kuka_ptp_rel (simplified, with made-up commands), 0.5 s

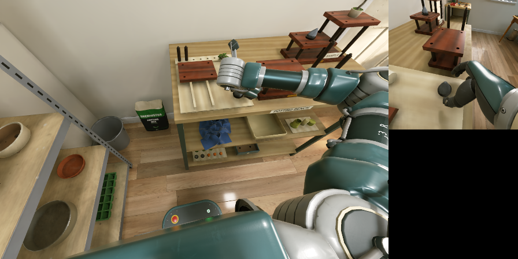R joints 87 59 -96 117 -134 110 -15, 526 -314 883, 50 -10 -86, -19 -98 0, 68, tips 15 5 124, 23 88 126, 6 89 125, -10 41 66, -21 39 60. Torso joints 593. Base. Camera 120 -18 1300, 51 -11 -85, -20 -98 0

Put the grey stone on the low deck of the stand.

PTP_REL {A1 -0.86, A2 -0.65, A3 -0.28, A4 -1.21, A5 -0.71, A6 -0.81, A7 0.08}
GRIP(63.3)
SET_thumb({thumb_x -0.1, thumb_y 4.7, thumb_z 0.1})
SET_index({index_x 0.0, index_y -4.4, index_z 0.0})
SET_middle({middle_x 0.0, middle_y -5.0, middle_z 0.0})
